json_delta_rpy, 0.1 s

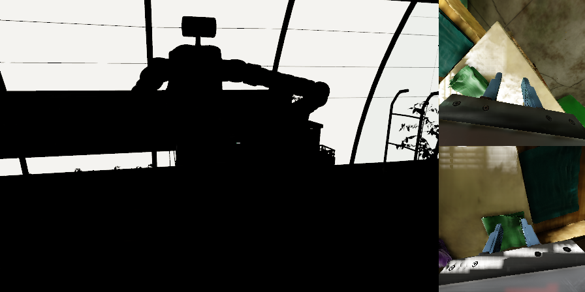R 749 58 890, -5 0 -100, -100 7 5, 39. L 803 311 914, 5 -9 -99, 79 61 -1, 42. Base. Camera 2051 -315 1282, -95 22 -23, 22 97 1

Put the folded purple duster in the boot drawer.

{"right": {"position": {"x": 11.0, "y": 7.7, "z": -1.9}, "rotation": {"roll": 0.2, "pitch": 0.7, "yaw": -0.3}}, "left": {"position": {"x": 17.2, "y": 4.0, "z": 1.0}, "rotation": {"roll": -0.5, "pitch": 0.3, "yaw": 2.5}}}
